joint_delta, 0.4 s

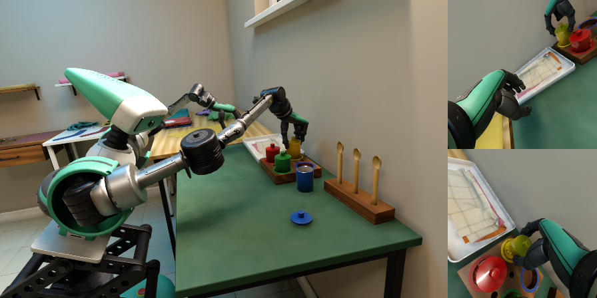R joints 130 -1 -80 39 81 -70 15, 767 57 870, 0 1 -100, 90 44 0, 45, tips 15 17 124, 24 76 125, 7 77 125, -10 43 56, -22 42 51. L joints 125 77 -68 120 76 -78 40, 587 284 902, 18 -1 -98, -98 5 -18, 41, tips 14 -19 124, 21 -75 125, 4 -75 126, -13 -75 122, -28 -77 109. Torso joints 33. Base. Camera 397 -838 1189, 12 94 -31, 98 -16 -11

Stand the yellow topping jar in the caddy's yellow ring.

R489512497524493507513485t501521495i499490499m499490498r500500500l500500500 L500500500500500500500501t500500500i500500500m500501500r500500500l500501500 B500500500
